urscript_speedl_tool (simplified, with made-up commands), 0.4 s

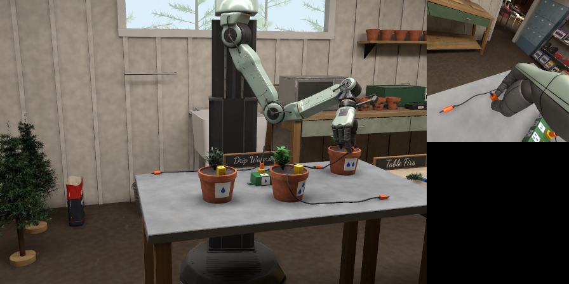R 540 350 1502, 16 98 -10, -64 3 -77, 3, tips 18 41 148, 21 72 150, 8 54 76, -14 52 67. Base. Camera 543, 0 21 98, 100 0 0

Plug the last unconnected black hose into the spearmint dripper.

speedl(in_tool([-0.035, -0.067, 0.025, 0.26, 0.29, 0.28]), a=5)
rq_move(255)
set_thumb([0.000, 0.000, 0.000])
set_index([0.000, 0.000, 0.000])
set_middle([0.000, 0.000, 0.000])
set_ring([0.000, 0.000, 0.000])
set_base([0.000, 0.000, 0.000])
